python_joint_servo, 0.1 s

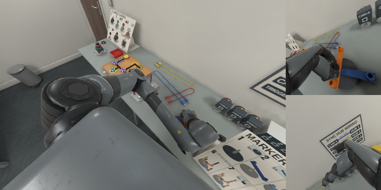R joints 6 68 38 127 -108 78 -82, 495 -275 500, 59 67 -45, 70 -70 -12, 96, tips 17 -13 122, 29 106 123, 6 107 125, -18 107 121. L joints 55 22 -90 118 25 -114 132, 391 -53 86, 1 -1 -100, -88 -47 -1, 26, tips 17 -23 123, 25 -65 125, 6 -66 124, -13 -40 67. Torso joints 744. Base. Head 37 57. Camera 106 43 635, 43 33 -84, 61 -79 0
right.servo_j([0.106, 1.185, 0.664, 2.209, -1.890, 1.359, -1.439])
right.gripper.move(0.096)
right.move_thumb(0.017, -0.013, 0.122)
right.move_index(0.029, 0.106, 0.123)
right.move_middle(0.006, 0.107, 0.125)
right.move_ring(-0.018, 0.107, 0.121)
left.servo_j([0.969, 0.375, -1.565, 2.060, 0.436, -1.983, 2.310])
left.gripper.move(0.026)
left.move_thumb(0.017, -0.023, 0.123)
left.move_index(0.025, -0.065, 0.125)
left.move_middle(0.006, -0.066, 0.124)
left.move_ring(-0.013, -0.040, 0.067)
torso.move(0.744)
base.move(0.000, 0.000, 0.000)
head.move(0.654, 1.002)

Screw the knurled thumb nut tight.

right.servo_j([0.107, 1.186, 0.662, 2.209, -1.891, 1.359, -1.438])
left.servo_j([0.990, 0.415, -1.593, 2.094, 0.413, -1.919, 2.248])
left.gripper.move(0.008)
left.move_thumb(0.020, -0.054, 0.113)
left.move_index(0.024, -0.053, 0.120)
left.move_middle(0.006, -0.054, 0.119)
left.move_ring(-0.013, -0.040, 0.064)
